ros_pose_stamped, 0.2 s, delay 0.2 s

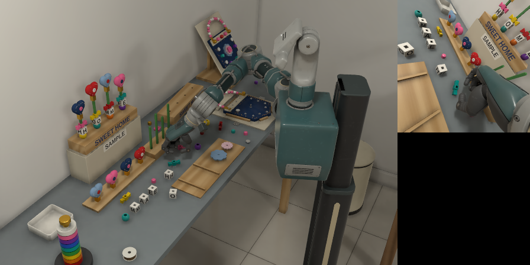R 449 -170 44, 0 0 -100, 98 20 0, 11, tips 18 29 107, 18 66 107, 7 44 74, -10 40 66, -22 39 60. Base. Camera 225 1274 1155, 8 -82 -57, -100 -10 0
pose: {position: {x: 0.4488, y: -0.1701, z: 0.0438}, orientation: {x: 0.631, y: 0.776, z: -0.003, w: 0.000}}
gripper: {position: 0.0113}
thumb: {thumb_x: 0.0176, thumb_y: 0.0285, thumb_z: 0.1068}
index: {index_x: 0.0178, index_y: 0.0658, index_z: 0.1074}
middle: {middle_x: 0.0066, middle_y: 0.0439, middle_z: 0.0738}
ring: {ring_x: -0.0097, ring_y: 0.0402, ring_z: 0.0658}
little: {little_x: -0.0215, little_y: 0.0392, little_z: 0.0595}
base: {forward: 0.0000, left: 0.0000, turn_left: 0.000}

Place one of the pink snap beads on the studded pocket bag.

pose: {position: {x: 0.4974, y: -0.0885, z: 0.0422}, orientation: {x: 0.714, y: 0.701, z: -0.002, w: 0.000}}
gripper: {position: 0.0115}
thumb: {thumb_x: 0.0177, thumb_y: 0.0291, thumb_z: 0.1074}
middle: {middle_x: 0.0066, middle_y: 0.0436, middle_z: 0.0738}
ring: {ring_x: -0.0098, ring_y: 0.0402, ring_z: 0.0657}
little: {little_x: -0.0214, little_y: 0.0392, little_z: 0.0595}
